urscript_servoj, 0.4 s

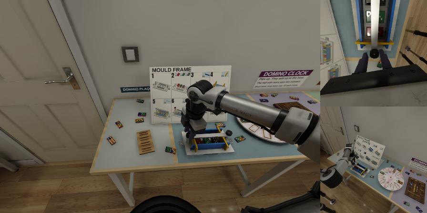R joints 79 109 -85 127 -72 81 113, 606 -84 927, 1 1 -100, -91 -40 -1, 33. Torso joints 587. Base. Head 6 41. Camera 254 8 1386, 75 8 -66, 10 -99 0
servoj([1.3867, 1.9108, -1.4890, 2.2213, -1.2533, 1.4177, 1.9804])
rq_move(178)
set_torso([0.587])
set_base([0.000, 0.000, 0.0000])
set_head([0.1014, 0.7221])

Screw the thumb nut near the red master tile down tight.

servoj([1.4656, 1.8922, -1.3034, 2.2480, -1.1597, 1.5552, 1.9794])
rq_move(159)
set_base([0.000, 0.000, -0.0001])
